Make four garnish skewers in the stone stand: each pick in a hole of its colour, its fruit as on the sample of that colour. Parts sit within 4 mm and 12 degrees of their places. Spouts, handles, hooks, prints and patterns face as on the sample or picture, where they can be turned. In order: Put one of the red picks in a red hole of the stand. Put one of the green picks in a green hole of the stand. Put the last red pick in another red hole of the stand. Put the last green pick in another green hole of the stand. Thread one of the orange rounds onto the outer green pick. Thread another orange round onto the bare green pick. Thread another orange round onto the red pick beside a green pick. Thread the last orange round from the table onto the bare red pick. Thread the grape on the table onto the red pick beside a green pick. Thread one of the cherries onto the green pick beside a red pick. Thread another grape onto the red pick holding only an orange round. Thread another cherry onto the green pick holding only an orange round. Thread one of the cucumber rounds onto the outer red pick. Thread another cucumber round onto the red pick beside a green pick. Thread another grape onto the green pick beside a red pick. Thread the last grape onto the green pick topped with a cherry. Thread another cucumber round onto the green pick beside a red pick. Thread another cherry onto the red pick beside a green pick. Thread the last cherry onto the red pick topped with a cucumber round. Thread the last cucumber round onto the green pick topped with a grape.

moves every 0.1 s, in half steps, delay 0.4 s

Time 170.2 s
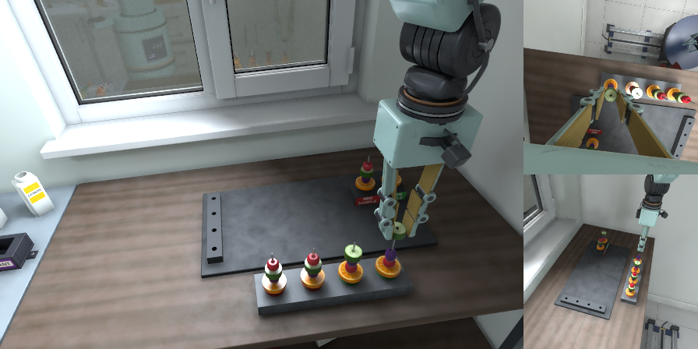C538 R554619363500600500401500488031e489446319

R498540498500500498500
R500548500
R500542502
R498528500
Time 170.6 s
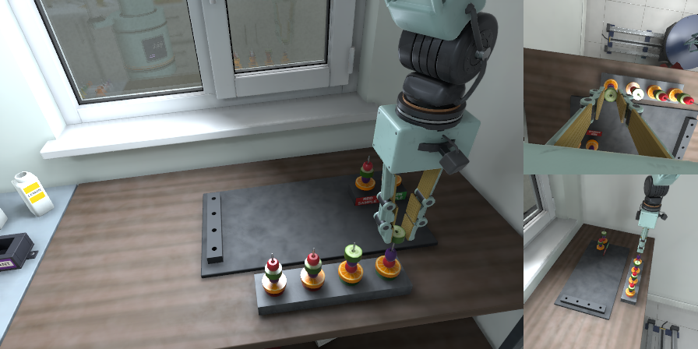C538 R554623363499600500401499488031e491449320

R498514500
R500506500
hold
hold
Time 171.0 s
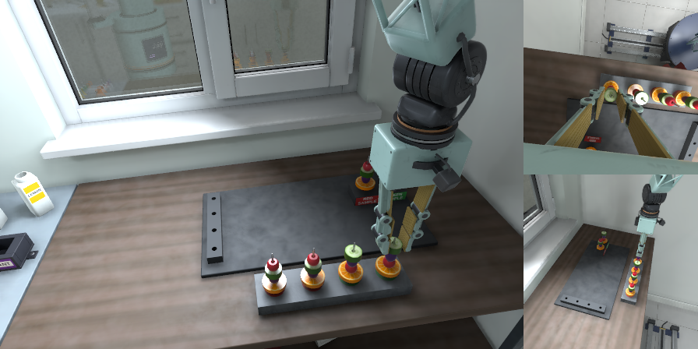C538 R554630363500600500401500489031e493453322

R498504500500500500517
hold
hold
hold
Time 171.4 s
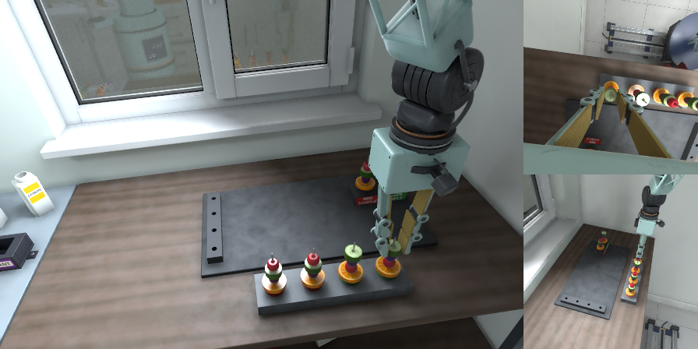C538 R554631363500600500401500488031e493454323

hold
hold
R500492500
R500476500
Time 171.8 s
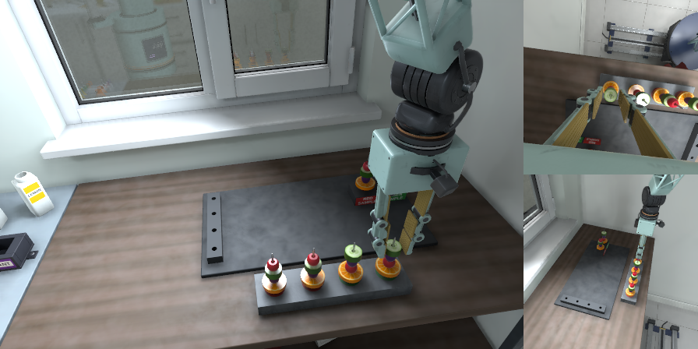C538 R554632363500600500401500489048e493454323

R500452498
R502428498
R501414492
R501408482
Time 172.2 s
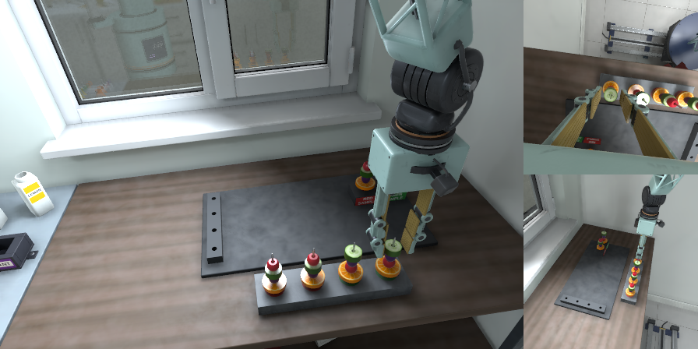C538 R554630363500600500401500488048e492452322

R502414473
R504422471
R505438475
R504460483
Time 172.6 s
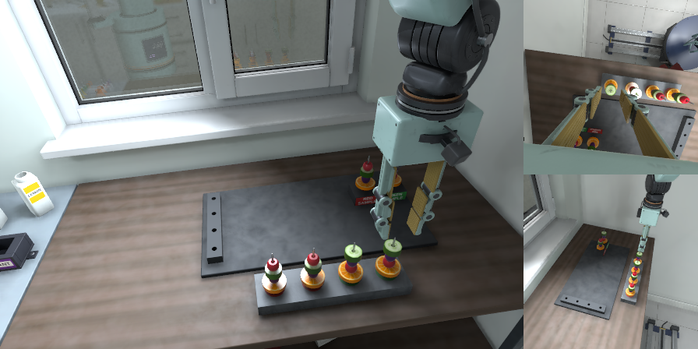C538 R554612361501600500401501488048e485441316

R501480492
R500494498
hold
hold
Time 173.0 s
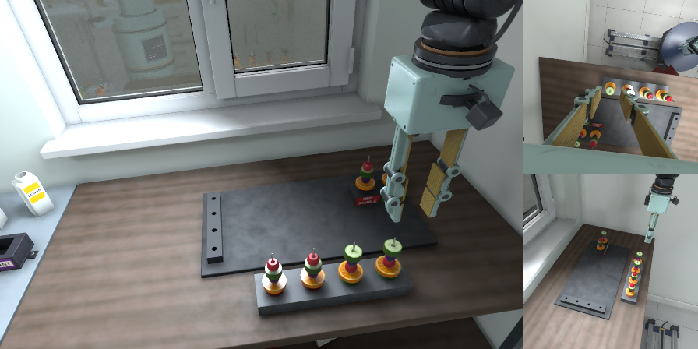C538 R555598355501600501401501488048e480433309

hold
hold
hold
hold
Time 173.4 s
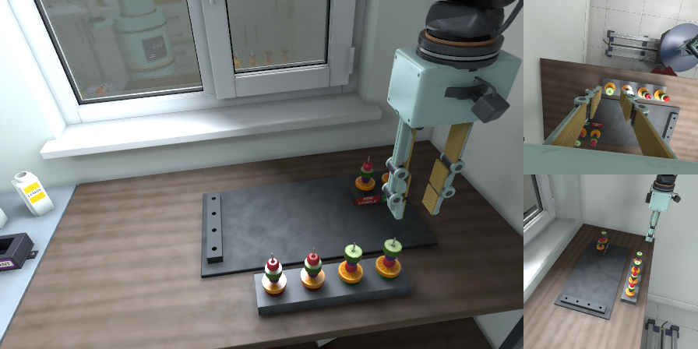C538 R555597355500600500401500488048e480433309

hold
hold
hold
hold
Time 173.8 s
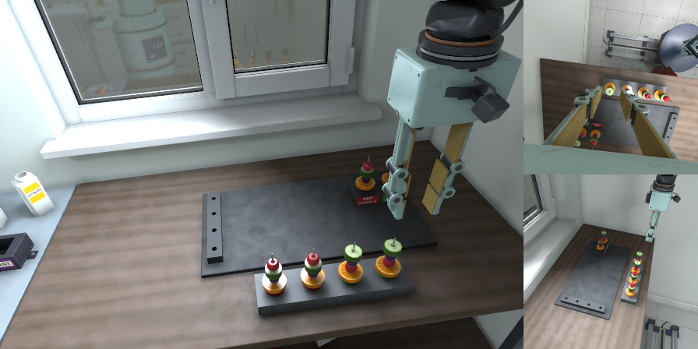C538 R555597355500600500401500488048e480433309

hold
hold
hold
hold
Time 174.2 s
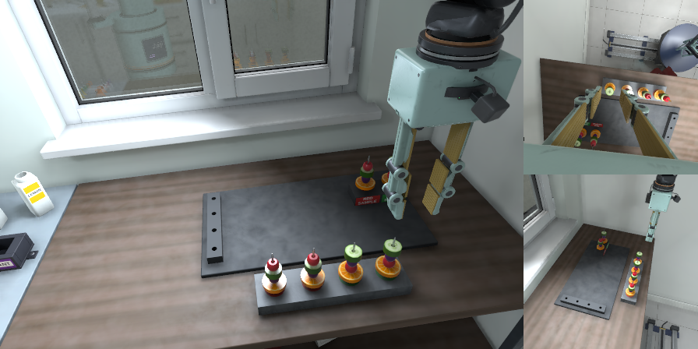C538 R555597355500600500401500488048e480433309

done
